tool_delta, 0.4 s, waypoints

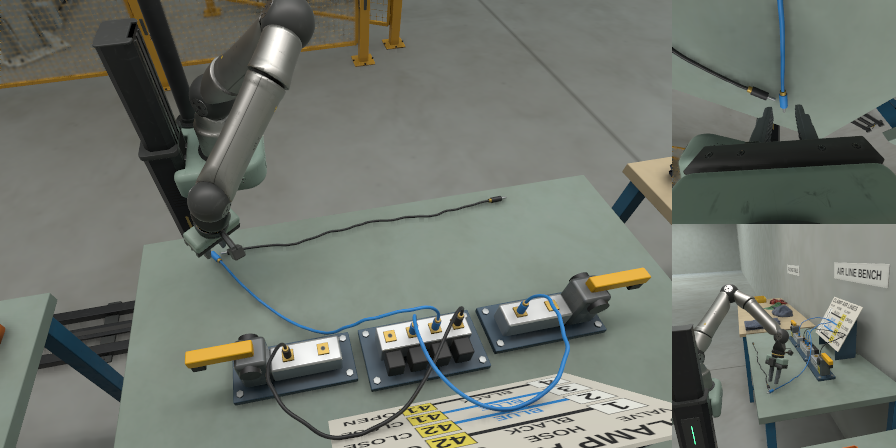R -306 760 575, -25 94 23, -67 0 -74, 31. Base. Camera 821, -3 76 64, 100 3 0

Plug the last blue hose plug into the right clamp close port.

R499506541501501504500 B500500500
